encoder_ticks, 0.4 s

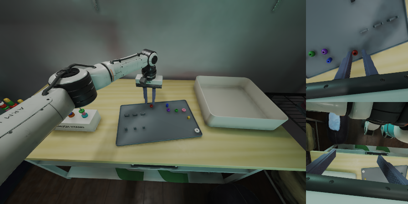R joints 157 70 -98 129 -34 115 -109, 201 -280 355, 0 0 -100, 0 100 0, 128. L joints 86 2 -90 37 88 -87 34, 614 77 53, -1 0 -100, 2 100 0, 30. Torso joints 332. Base. Camera 152 8 504, 71 8 -70, 11 -99 0
3832,2843,934,3510,1657,3360,803,128,3021,2071,1023,2467,3047,1062,2434,30,332,0,0,2048

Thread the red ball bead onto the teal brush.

3832,2844,934,3510,1657,3360,803,128,3016,2039,1024,2416,3042,1072,2415,30,332,0,0,2048
